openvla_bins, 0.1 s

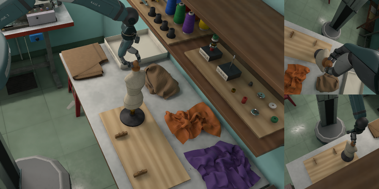R -33 -152 1358, 54 55 64, -84 40 37, 24, tips 15 27 124, 24 67 125, 6 66 125. Camera 1317, 7 -68 -73

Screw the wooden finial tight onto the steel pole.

128 128 128 127 141 142 25 129 129 128 128 128 128 128 127 127
